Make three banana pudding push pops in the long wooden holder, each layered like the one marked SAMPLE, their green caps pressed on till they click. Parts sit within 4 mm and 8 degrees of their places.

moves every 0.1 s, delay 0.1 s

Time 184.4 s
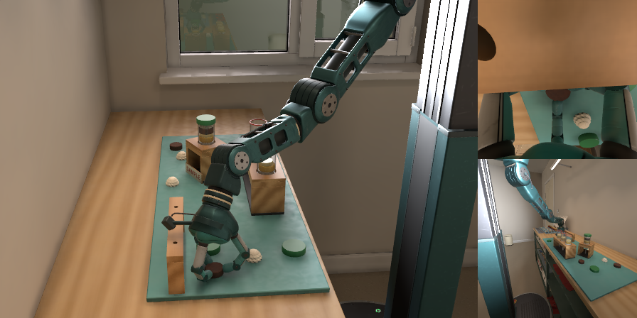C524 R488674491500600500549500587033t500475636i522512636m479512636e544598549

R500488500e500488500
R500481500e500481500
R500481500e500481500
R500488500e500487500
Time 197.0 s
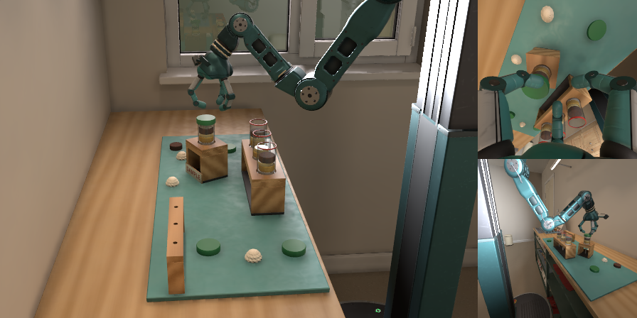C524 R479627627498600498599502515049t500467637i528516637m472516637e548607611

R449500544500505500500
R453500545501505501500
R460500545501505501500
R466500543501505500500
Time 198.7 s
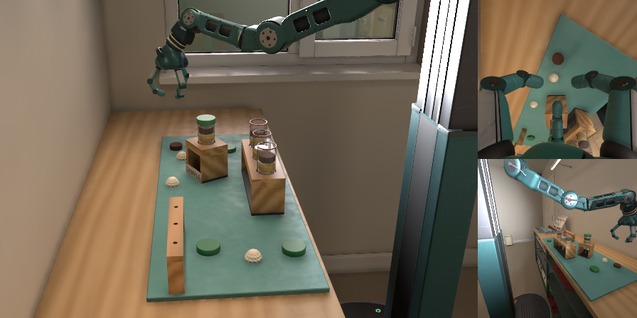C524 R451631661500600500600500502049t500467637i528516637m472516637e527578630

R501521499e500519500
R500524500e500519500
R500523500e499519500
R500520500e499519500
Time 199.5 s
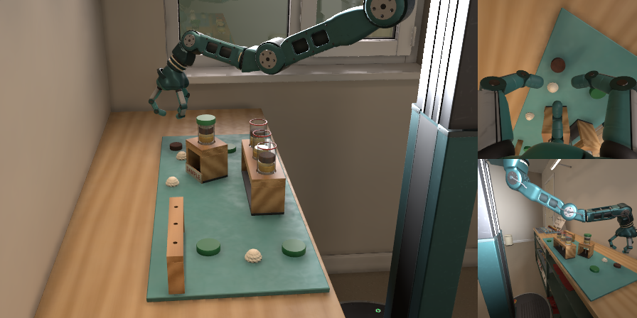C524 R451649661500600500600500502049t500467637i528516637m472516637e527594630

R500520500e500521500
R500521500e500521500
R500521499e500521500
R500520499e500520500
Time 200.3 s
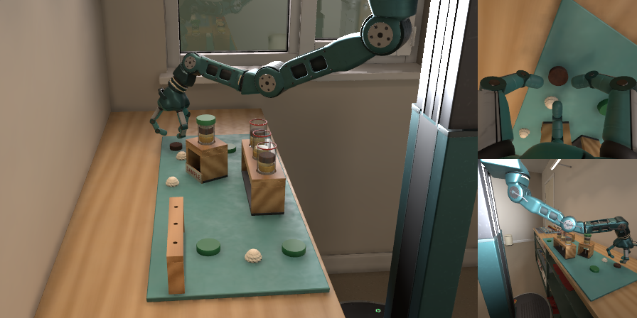C524 R451664661500600500600500502049t500467637i528516637m472516637e527610630

hold
hold
hold
hold
R501513500
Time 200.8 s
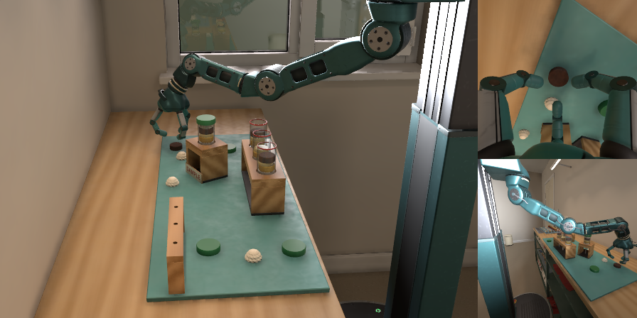C524 R451664661500600500600500502049t500467637i528516637m472516637e527611630

R502524501500500499500t500503499i498499499m502499499
R502527500t500508499i493496499m507496499
R500520500t500506500i495497500m505497500
R500513500t500503499i495497498m505497498
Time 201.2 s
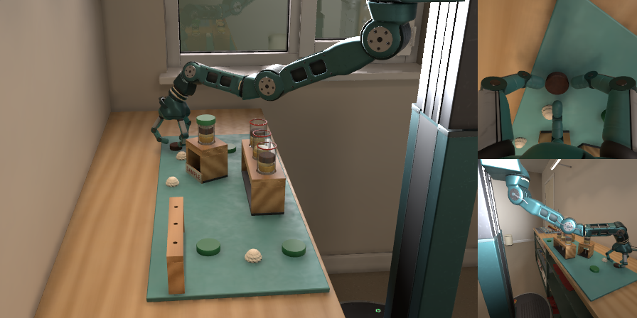C524 R452673661501600499600499502040t500472637i525514637m475514637e527610630

Rt500504498i494496497m506496497
hold
hold
R500498500
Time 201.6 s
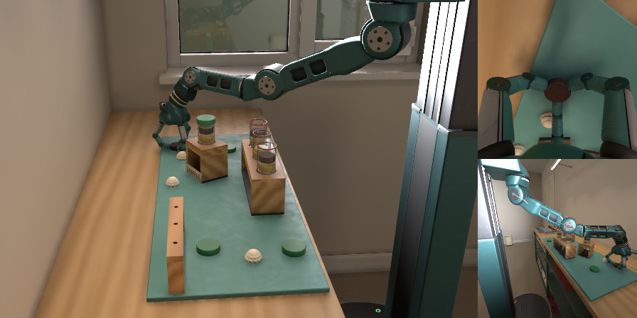C524 R452675661501600500600499502034t500474636i522513636m478513636e526610630

R500493500e501497499
R500487500e501490499
R500480500e501485499
R501478499e501484499
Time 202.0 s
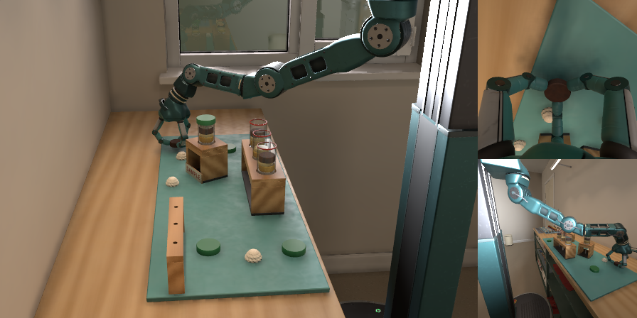C524 R452670661501600500600499502033t500475636i522513636m478512636e527607630

R501480499e501483499
R500481500e501481499
R500482500e500481500
R500481500e500481499
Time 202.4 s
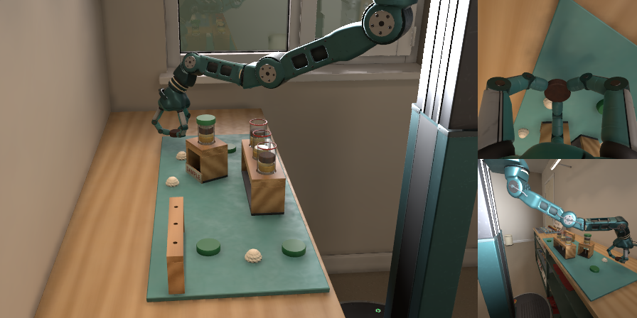C524 R452661661500600500600500502033t500475636i521512636m479512636e527600630

R500482500e501481499
R500482500e500482499
R500482500e500483499
R500483500e501483499
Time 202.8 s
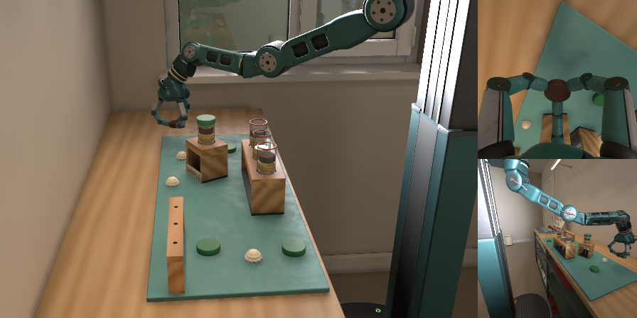C524 R452653661501600500600499502033t500475636i521512636m479512636e527592630

R500484500e501482499
R500483500e501482499
R500482500e501483499
R500483500e501483499
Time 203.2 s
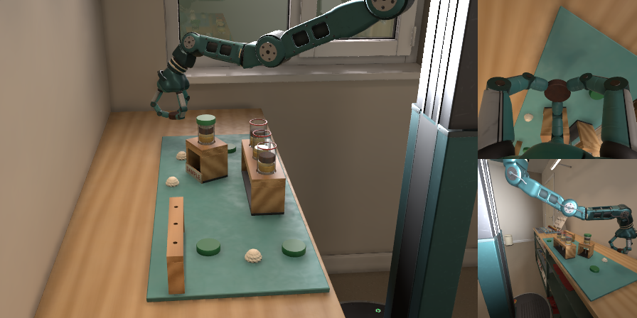C524 R452646661500600500600500502033t500475636i521512636m479512635e527585630

R500484499e501483499
R500486499e500482499
R500492500i497497499m502497499e500485499
Ri497497499m502497499e500491500
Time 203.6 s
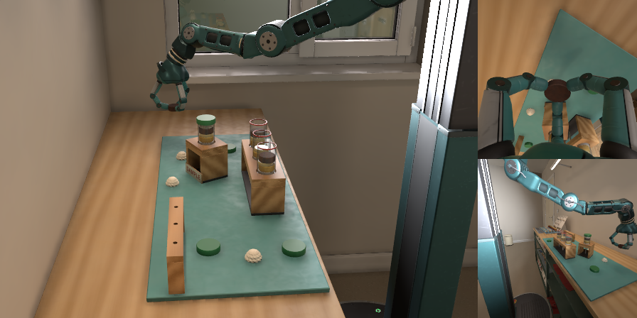C524 R452641661501600500600499502033t500475636i521512636m479512635e527578630

Ri497497499m502497499
Ri497497498m502497498
Ri499498499m501498499
R500499500i499498499m501498499
R500491498i499498499m501498500
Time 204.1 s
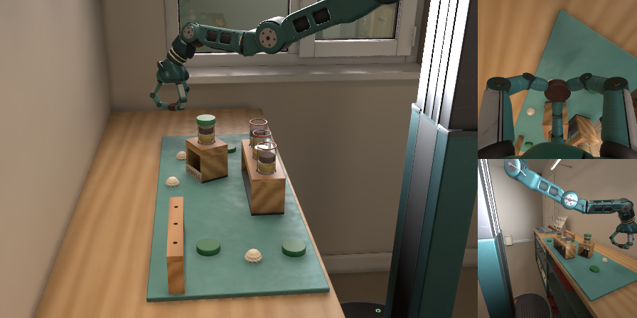C524 R452641661501600500600499502033t500475636i521512636m479512636e527577630

R498480495500499500500i499498499m501498500
R498473484500497501500i498498499m501498499
R501470470500495500500i498498499m501498499
R507475455500494500500i498497498m502498498
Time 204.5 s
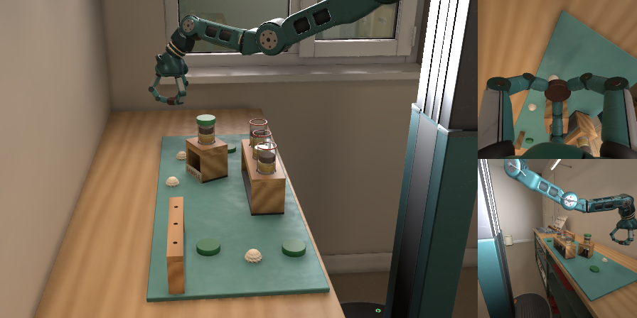C524 R451633657500600500600500504033t500475636i522513636m478512636e528582626

R513482446500493500500i497497498m502497498
R522491440500493499500i497496498m503497498
R528496440500492499500t500503499i497496498m503497499
R534500442499492499500i497496498m503497499
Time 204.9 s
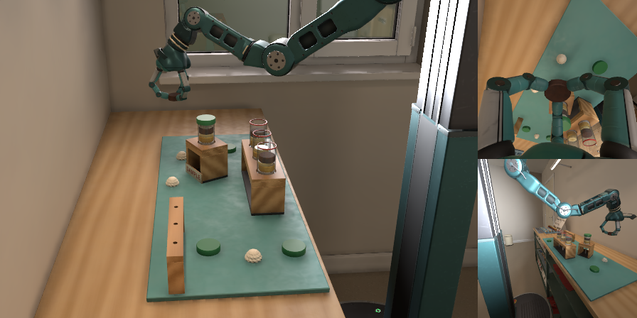C524 R457626635499600501599501514033t500475636i521512636m479512636e534595614

R539502444499493499500i497496498m502497499
R543503447500493499500i497496498m502497498
R546503451500493499500i497496498m502497498
R550502454499493498500i497496498m502497498
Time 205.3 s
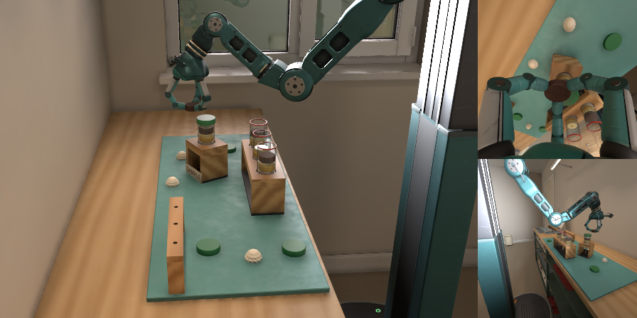C524 R473627612499600501597501525033t500475636i521512636m479512636e546608603

R553502458499494498500i497496498m502497499
R556501462500494499500i497496498m502497499
R558500466500494499500i497496498m502497499
R556499472500495499500i497496498m502497498
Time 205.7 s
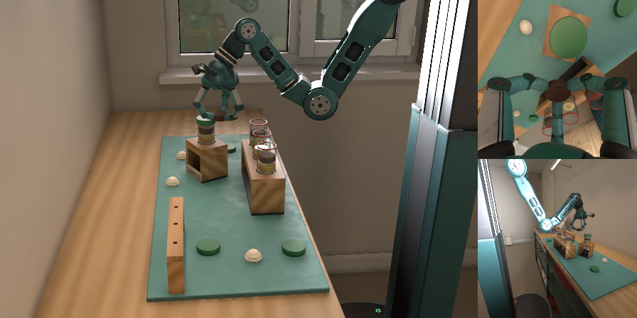C524 R495627595499600501594501533033t500476636i521512636m479512636e562616595

R551500478499495499500i497496498m502497498
R540501484499496499500t500503498i497496498m502497499
R528504490i497496498m502497499
R515504495500499498500t500502498i498497498m502497499
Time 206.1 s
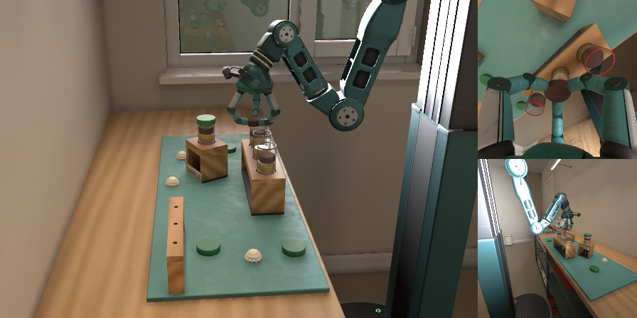C524 R514627586499600501592501539032t500476636i521512636m479512636e574620593

Rt500501499i499498499m501498500
Ri499497499m501498500
Ri499497499m501498499
Ri499497499m501498499
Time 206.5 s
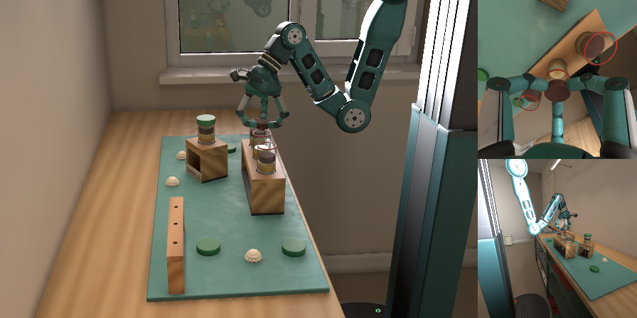C524 R517628585500600501592500539033t500475635i522512636m478513636e575621593

R500503500i499497499m501498499
R500509500499500500500i499497499m501498499
R500511500i499497499m501498499
R500510500i499498499m501498499
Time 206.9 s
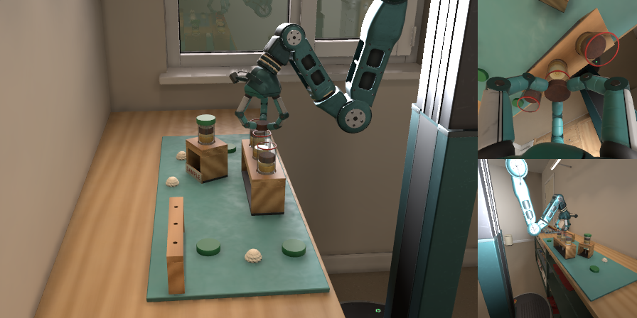C524 R517630585500600500592500539033t500475635i522512636m478513636e578621593

R500506500500500501500t500501500i499499500m500499500
R500503500t500499500i501500500
Rm499501500
Rt500498500i502501500m498501500
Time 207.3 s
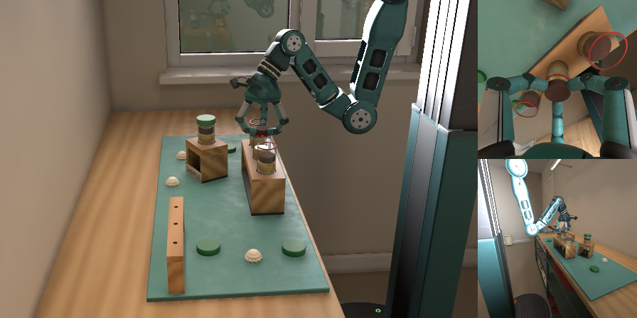C524 R517632585500600500592500539035t500474636i522513636m478513636e580621593

R500500500t500498500i502501500m498501500
Rt500496500i503502500m497502500
Rt500495500i504502500m496502500
hold
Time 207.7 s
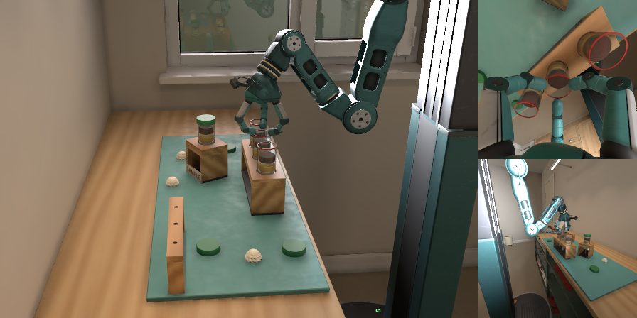C524 R517632585500600500592500539041t500471636i525514636m475514636e580621593

hold
Rt500499501m499501500
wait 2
R496487499499500502500t500498502i502501503m498501503
R490475498499500503500
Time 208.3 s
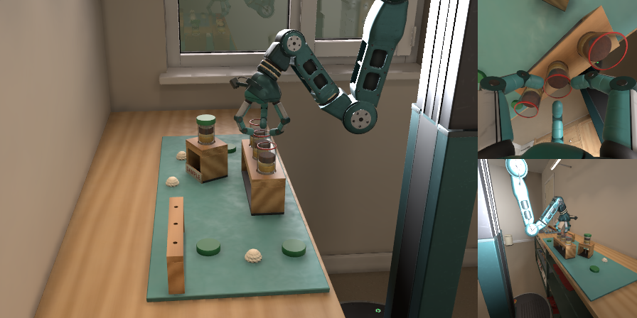C524 R517632585500600500592500539047t500468637i527516636m472516636e578621593

R477472497498501504500
R464477497498501505500t500499501
R449489497498501504500
R439502498498501502500
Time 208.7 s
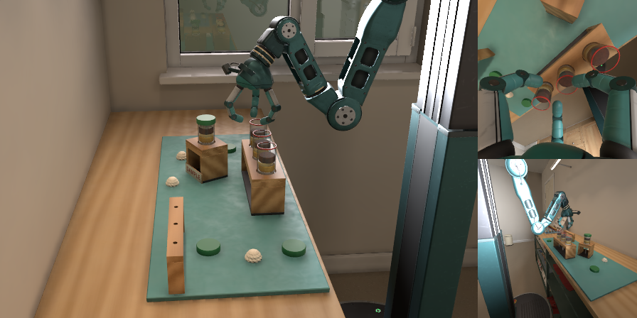C524 R505621584493600497592508538052t500466639i529517639m470517639e563617593

R436515500498502500500
R437523503498502500500
R440530505499502500500
R444535507500503499500
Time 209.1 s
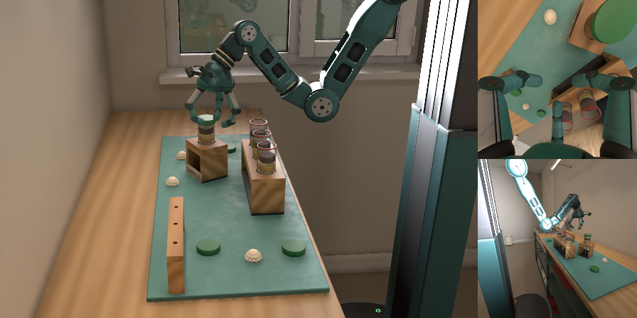C524 R479628585494600495593508536052t500465639i529517639m470517639e550611594

R451539509500503499500
R456542510501503499500
R464545512502504499500
R471546513503504499500
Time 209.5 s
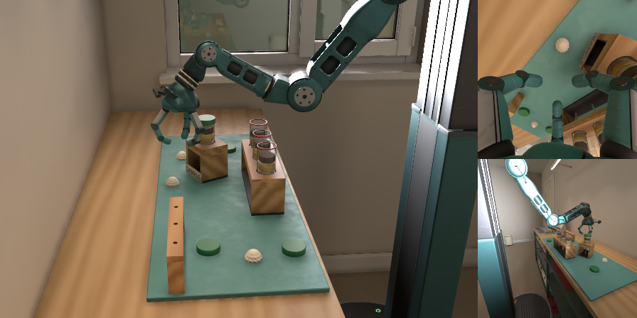C524 R459644589498600496595504532052t500465639i529517639m470517639e540604595

R479544513503503499500
R485539512502502500500
R492530509502502500500
R497522506
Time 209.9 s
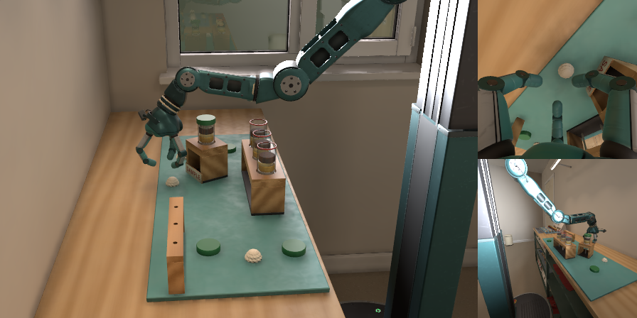C524 R451661594500600499596500528052t500465639i529517639m470517639e533598596

R500513503
hold
hold
hold
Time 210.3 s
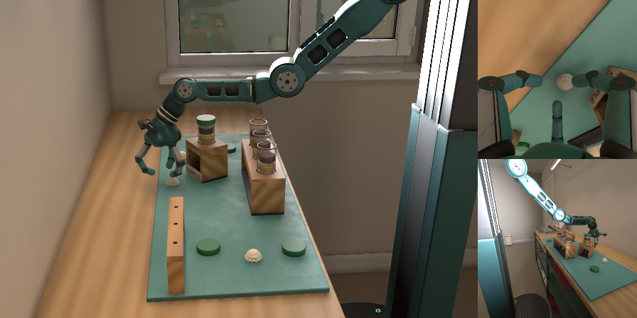C524 R451665595500600500596500527052t500465639i529517639m470517639e533598597

R502511499501500500500
R503521499
R502524499
R500518500t500504497i498499497m502499497
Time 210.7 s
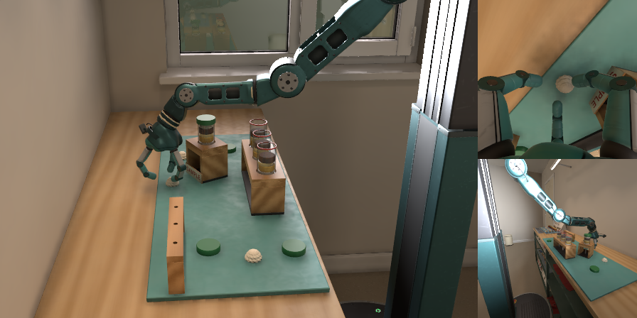C524 R452671595500600501596500527052t500465639i529517639m470517639e532597596

R500513500t500503499i498499499m502499499
R500507500t500504498i495497498m505497498
R500503500t500500501i500500499m500500499
Rt500500501i498499499m502499499
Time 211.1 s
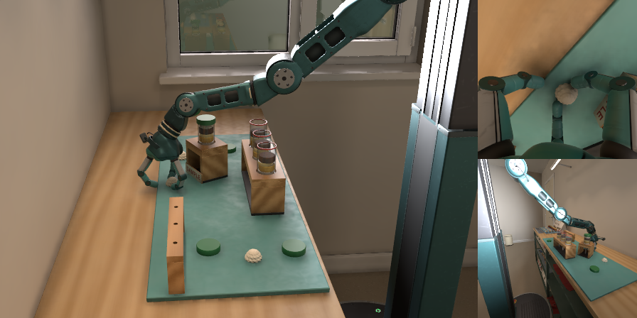C524 R451675595500600500596500527045t500469637i526515637m473516637e530595596

Rt500503498i495497497m505497497
hold
Rt500505498i494496498m507496498
hold
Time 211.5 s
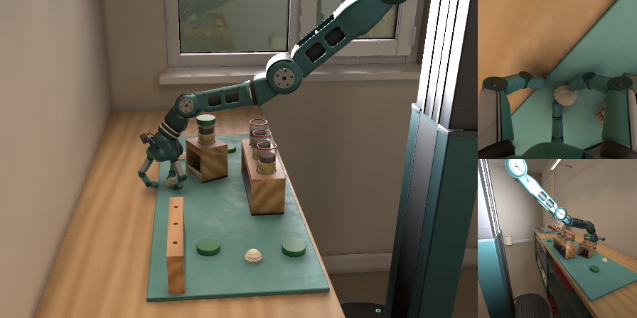C524 R451676595500600500596500527040t500472635i524514635m475514635e530595596

hold
Ri495497498
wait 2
Rt500498501i499500500m501500500
R499497500m501499500
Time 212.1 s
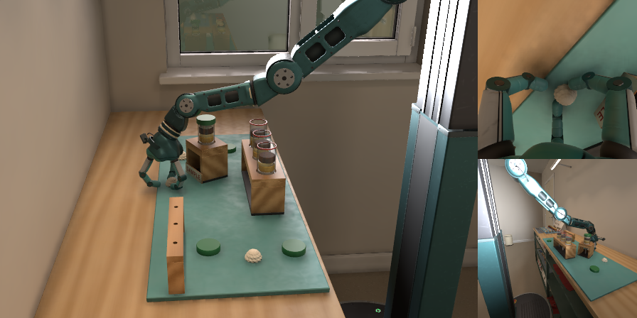C524 R451676595500600500596500527038t500474635i524514636m475514636e530595596

R498488500
R497475499i498499500m502499500
R496457498499499500500t500500501m503498500
R498444497499498500500i497498500
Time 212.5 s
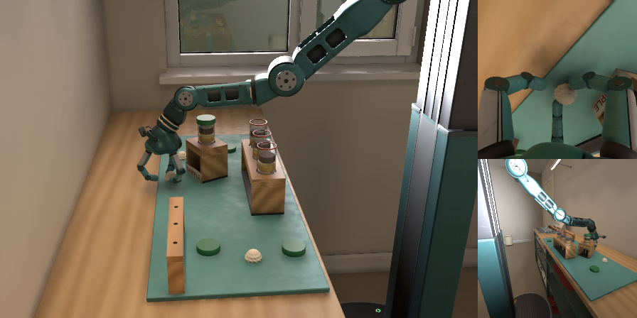C524 R450666594500600500596500528040t500473636i525515637m475514637e533598596

R506440496499498500500i497498499m503498499
R518445493499498499500
R530455490498496499500i496498498m503498498
R540464488498495499500
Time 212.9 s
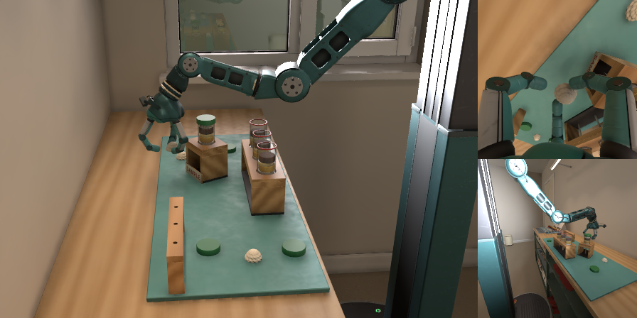C524 R457643592499600498595501532039t500473637i525514637m475514637e538602596

R549471488499493499500m504498498
R555476488499492499500m504498498
R560480489500492498500i495497498
R563483490500492498500
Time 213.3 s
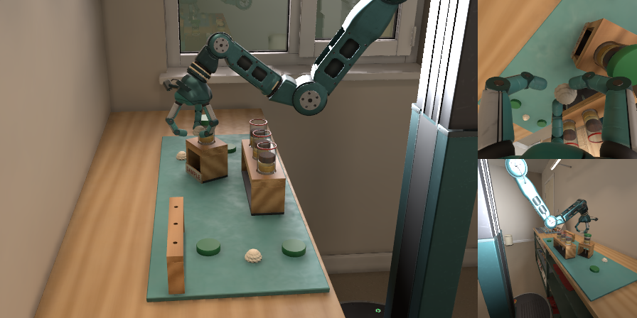C524 R479633587499600497591502541039t500473637i525514637m476514637e550611594

R564485492501491499500m504498498
R562488494501491499500i495497497
R555491496501493498500m505497497
R546494498501494498500
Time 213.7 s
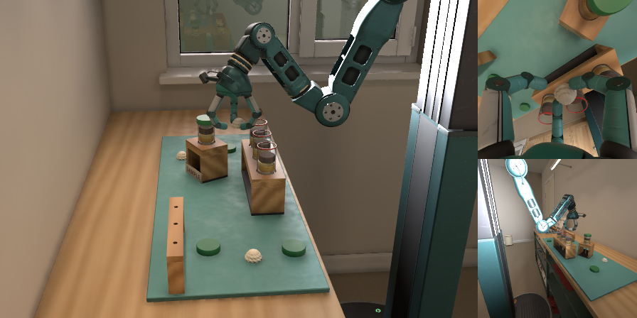C524 R504627584499600499586502551039t500473637i524514637m475514637e565618593

R533499499501496499500i495497497
R520503499501497499500
R509503499
hold
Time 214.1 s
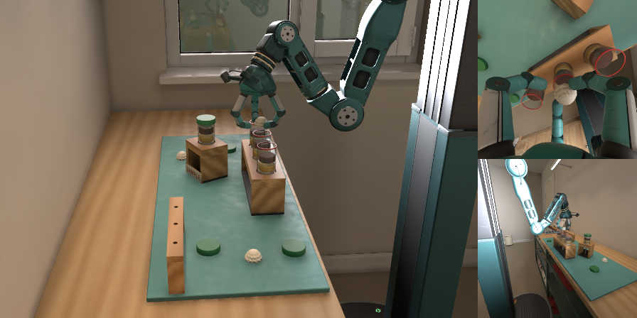C524 R514627583500600500584500555039t500473637i524514637m476514637e571620593

Ri494497497m506497497
hold
hold
R500505500
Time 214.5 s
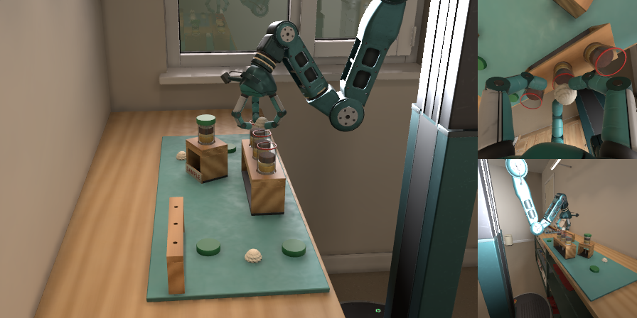C524 R513627583500600500584500555039t500473637i524514637m476514637e571620593

R500511500m506496497
R500512500i494496497
R500510500t500497500i496498497m504498497
Rt500494501i499500498m501499498
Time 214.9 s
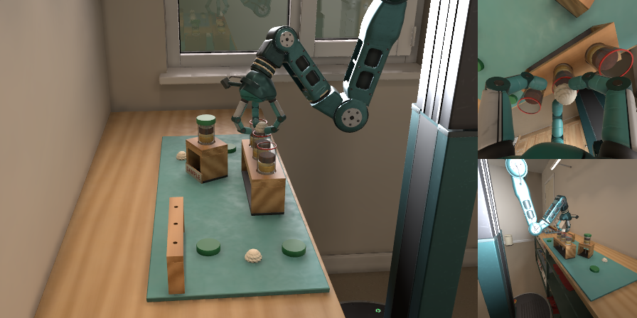C524 R513631583500600500584500555039t500472637i524514637m476514637e575620593

R500502500t500495500i500500498m500500498
Rt500497500i500500499m500500499
Ri501500499m499500499
Ri501501500m499501500
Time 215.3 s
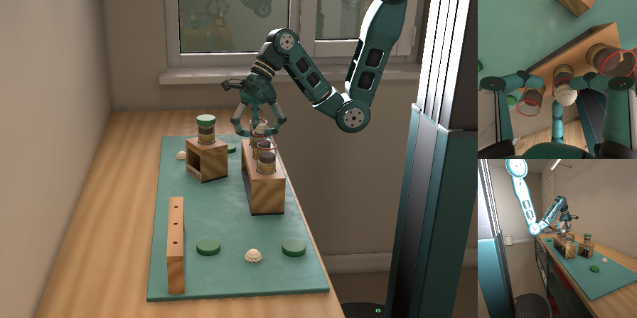C524 R513632583500600500584500555045t500467637i526515635m474515635e575621593

hold
Ri501501501m499501501
Ri502501501m498501501
Ri502501501m498501501
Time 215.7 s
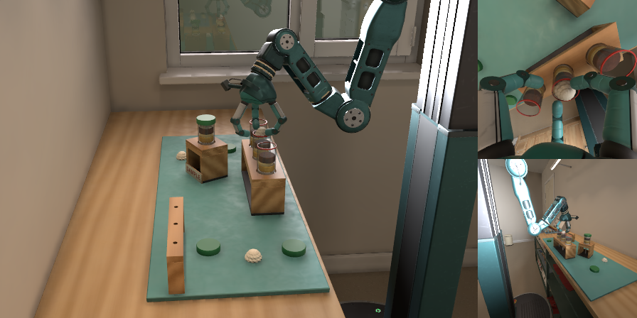C524 R513632583500600500584500555047t500467637i527516636m473516636e575621593

Ri501501501m499501501
R500499500t500499502i502501503m498501503
R497492500
R492484499500500502500
R478475499499501505500
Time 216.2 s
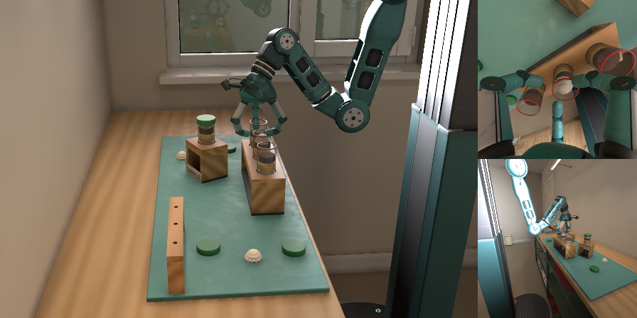C524 R513630583500600500584500555051t500466639i530517639m470517639e572620593

R464471499498502508500
R450474504498505507500
R441483512497509505500
R437495521497512503500
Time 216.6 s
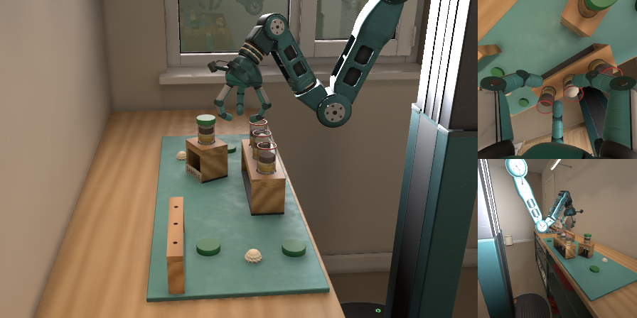C524 R496619584491600498586509550052t500466639i530517639m470517639e556614594

R439505528497513501500
R444514535498515500500
R449520540498516499500
R455525544499516498500
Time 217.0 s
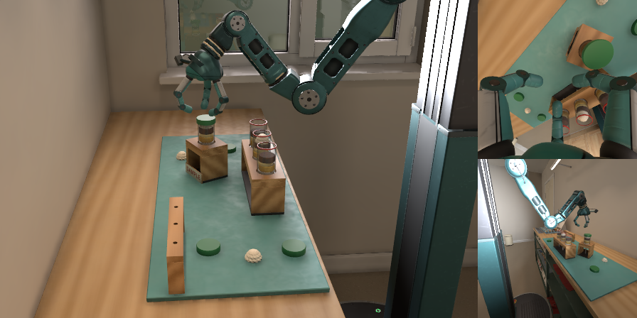C524 R472622597490599496594511532052t500466639i530517639m470517639e544607600

R461529547499515498500
R468534551500515498500
R475537553501515498500
R482540553502515497500
